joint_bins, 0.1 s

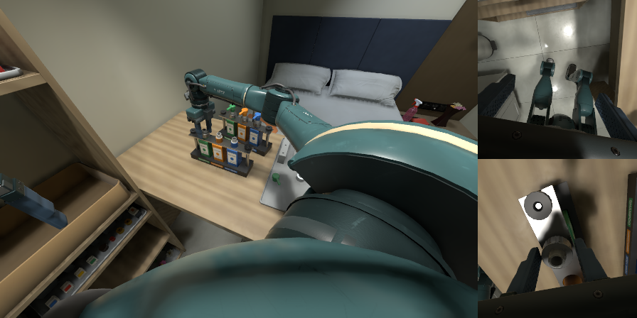R joints 77 41 -71 58 -102 94 3, 583 -350 147, -2 3 -100, 22 -98 -4, 47. L joints 155 26 -132 120 -39 67 -119, 334 112 331, 0 0 -100, 0 -100 0, 110. Torso joints 415. Base. Head -45 45. Camera 87 -58 545, 50 -50 -71, -71 -71 0

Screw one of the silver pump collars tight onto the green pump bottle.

128 128 128 128 128 128 129 62 128 128 128 128 128 128 128 255 128 128 128 128 128 128
